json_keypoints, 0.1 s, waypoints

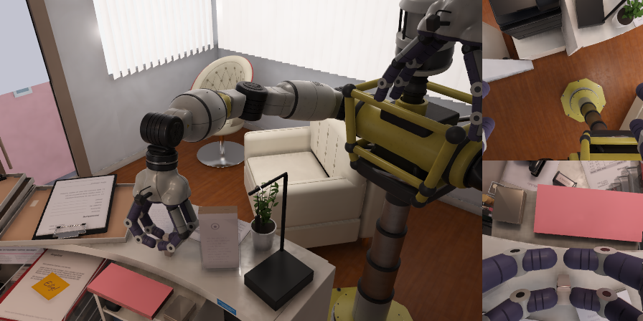R 988 -73 69, 20 16 -97, 62 -78 0, 7, tips 29 -19 208, 29 14 206, -29 21 210, -29 -19 210. L 440 288 486, 13 0 -99, 0 -100 0, 202, tips 29 117 235, 29 -117 235, -29 -117 235, -29 117 235. Camera 1199 720 835, -44 -73 -53, -85 53 -2
{"right": {"points": [963.8, -91.6, 184.7, 979.6, -62.1, 68.7, 996.2, -83.1, 68.7], "thumb": [29.5, -18.6, 208.1], "index": [29.5, 13.8, 206.5], "middle": [-29.5, 21.1, 210.1], "ring": [-29.5, -19.3, 209.8]}, "left": {"points": [424.1, 288.4, 605.1, 440.3, 177.2, 486.6, 440.2, 398.9, 485.8], "thumb": [29.5, 116.8, 234.6], "index": [29.5, -116.7, 234.6], "middle": [-29.5, -116.8, 234.5], "ring": [-29.5, 116.8, 234.5]}}

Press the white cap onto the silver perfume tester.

{"right": {"points": [963.4, -91.5, 184.2, 979.9, -61.9, 68.3, 996.5, -82.9, 68.4], "thumb": [29.5, -18.9, 208.3], "index": [29.5, 14.1, 207.4], "middle": [-29.5, 14.4, 207.0], "ring": [-29.5, -11.8, 207.0]}, "left": {"points": [424.7, 288.6, 605.1, 439.8, 177.4, 486.4, 440.6, 399.1, 485.9]}}
